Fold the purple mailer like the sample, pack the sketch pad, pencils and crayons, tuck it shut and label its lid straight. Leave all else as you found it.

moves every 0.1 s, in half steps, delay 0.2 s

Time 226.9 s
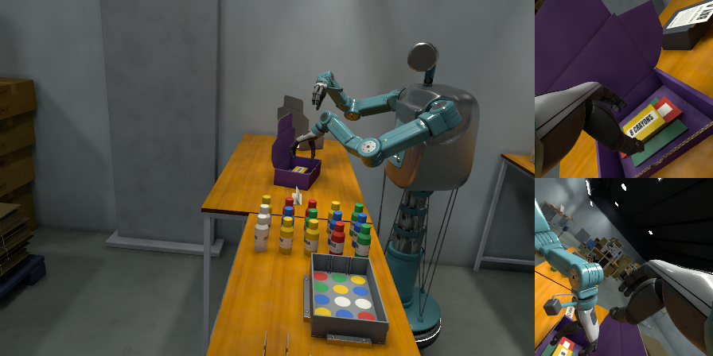C520 R564576716479582447471443424034t515522624i521571625m504571625e625594794 L552636700500600500594500466071t515496625i521410625m504410625e611607631

hold
R499516514507488505500t500495500i500505500m500506500 L504490480503514503500t500496500i500505500m500505500
R498534531512476508500t500489500i500511500m500511500 L506478462504530507500
R498540537515470511500t500488500i500512500m500512500 L507474451502536509500t500495500i500505500m500505500
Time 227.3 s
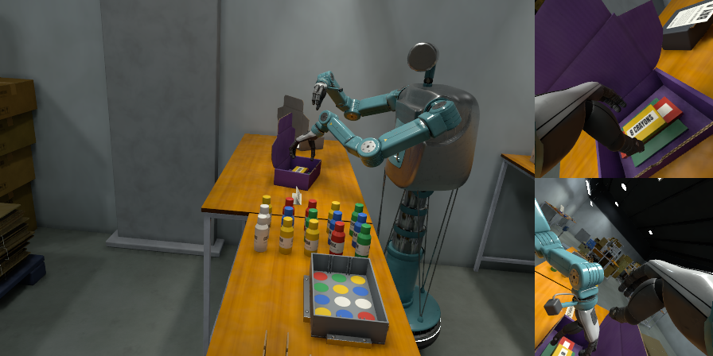C520 R564577716479582447472443423035t515522624i521572625m504571625e625594794 L552635700500600500593500464071t515496625i521410625m504410625e610607631

R498538537516470512500 L508474452504538507500m500501500
R498538537516470512500 L509474454504538507500t500490500i500506500m500503500
R500540535517470509500 L508474452504536507500t500499500i500501500m500501500e508488431
R500540535517468509500 L508474452504536507500i500499500
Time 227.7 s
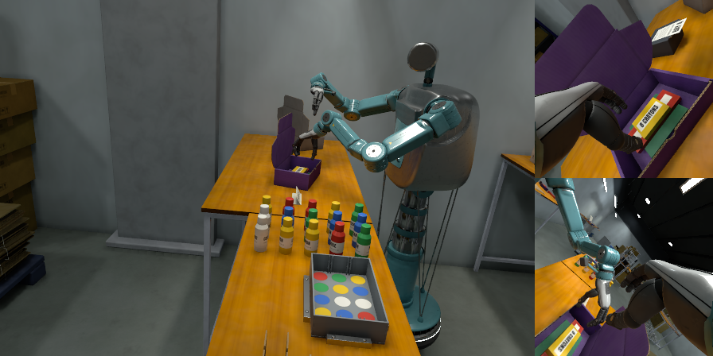C520 R564585724483586452494451413059t515510624i521584625m504584625e624594794 L553630690494600504581507441061t515491625i521416625m504415625e611607618

R498538537516468512500 L507474454504538507500
R498538537516470512500 L507474454504538507500
R500540535515470511500 L508474452504536507500
R500538535516470512500 L508476452504536507500
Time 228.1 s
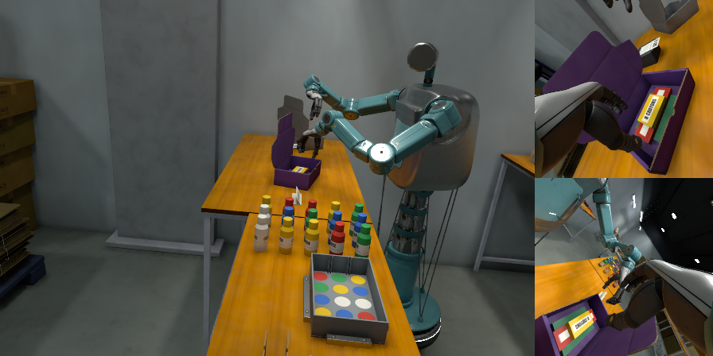C520 R564594732486590459518461410060t515510624i521584625m504584625e622592792 L555624680489599508561513422059t515490625i521416625m504416625e613605604

R500536535515472511500 L508476452504536507500
R500522521511482506500 L507474454504538507500
L507474454504538507500
R500502500 L508474452504536507500
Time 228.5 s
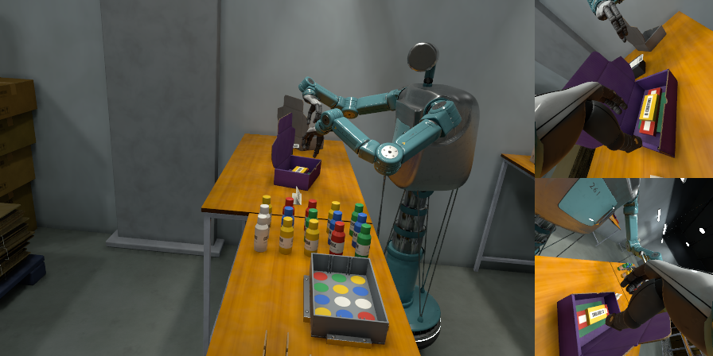C520 R564602740487593465539473412060t515510624i521584625m504584625e620590790 L556619670487598515537519409059t515490625i521416625m504416625e616601594

L507474451502536509500
L507474454504538510500
L507476454504538507500
L507476454504538507500
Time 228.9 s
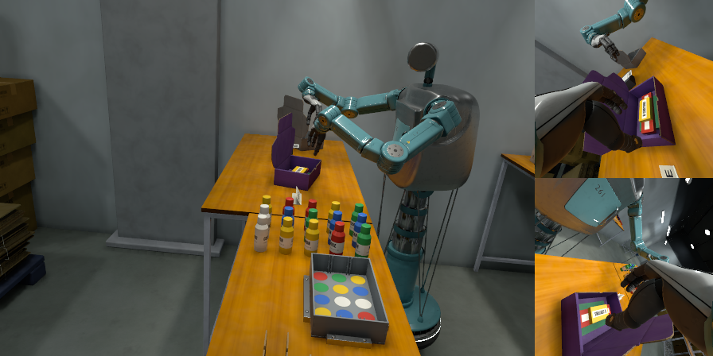C520 R564602740487593466541474412060t515510624i521584625m504584625e619590790 L558613660485597521510523403059t515490625i521416625m504416625e618598589

L507474454502536509500
L507474454502536509500
L505474452504536507500
L505476452504538507500
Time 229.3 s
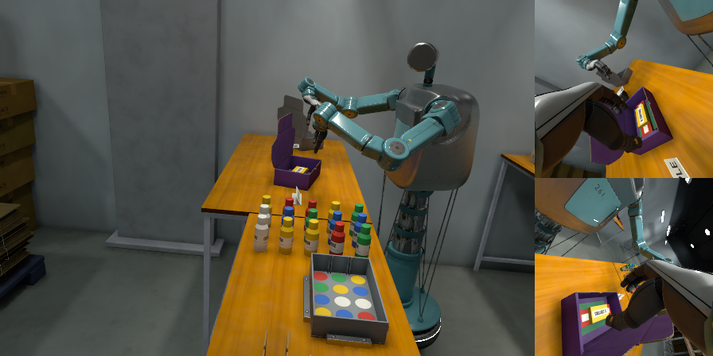C520 R564602740487593466541474412060t515510624i521584625m504584625e619590790 L560607651486595528481525405059t515490625i521416625m504416625e617595587

L506478456502534509500
L504484475501522504500
L502494490
hold
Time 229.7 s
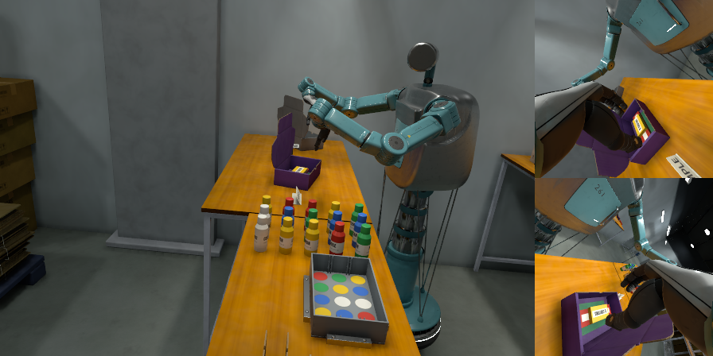C520 R564602740487593466540474412060t515510624i521584625m504584625e619590790 L561602641488593534457526414059t515490625i521416625m504416625e615590587

hold
B501501499
B506506491
B515516475
R496500498 B525527458
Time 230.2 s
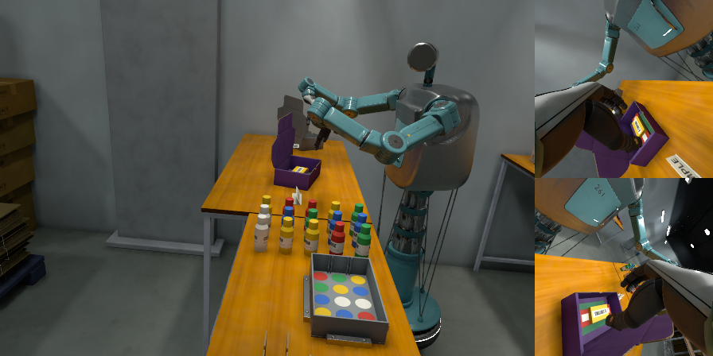C520 R564602740487593466540474412060t515510624i521584625m504584625e619590790 L561602641489593534455526415059t515490625i521416625m504416625e614589588

L494504497500500500500 B533535446
B537540439
B538540437
B536537442
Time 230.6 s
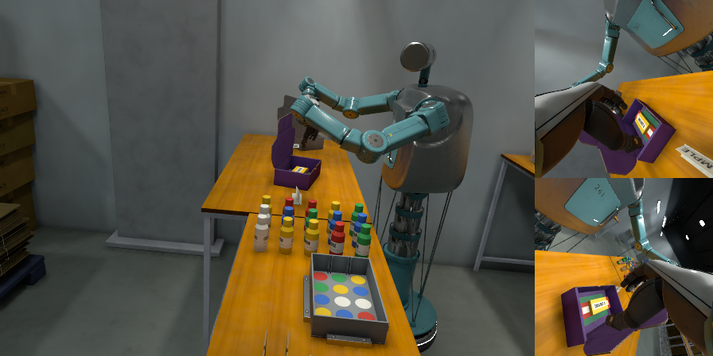C520 R560602744483593468530474408060t515510624i521584625m504584625e621590787 L546602646493593535446526420059t515490625i521416625m504416625e593589587

B530530452
B520521466
B509510483
hold
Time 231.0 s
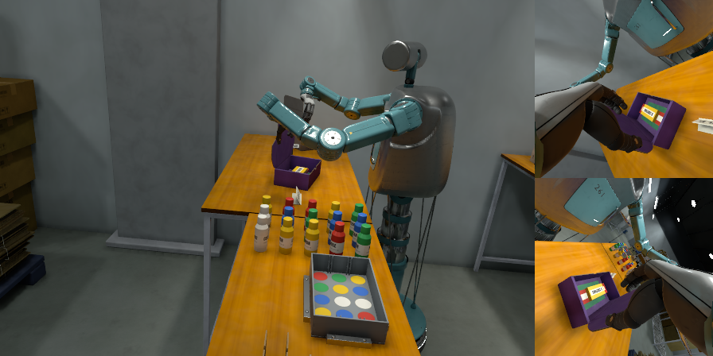C520 R555602750478593472513474404060t515510624i521584625m504584625e623590782 L524602656499593536433526431059t515490625i521416625m504416625e560589590

hold
hold
hold
hold
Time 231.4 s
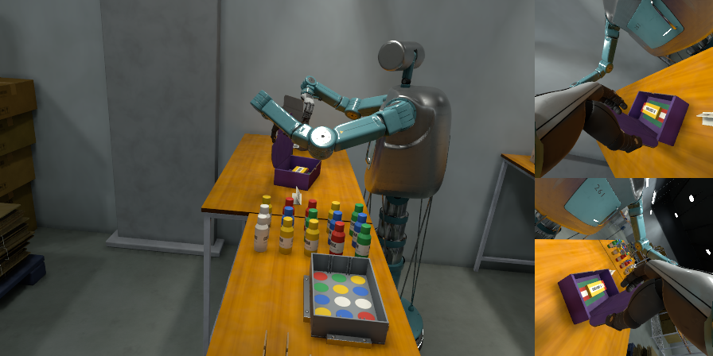C520 R555602752477593472511474404060t515510624i521584625m504584625e624590781 L522602658500593536430526433059t515490625i521416625m504416625e555589591

L500500500
hold
hold
R471508480 L490508533
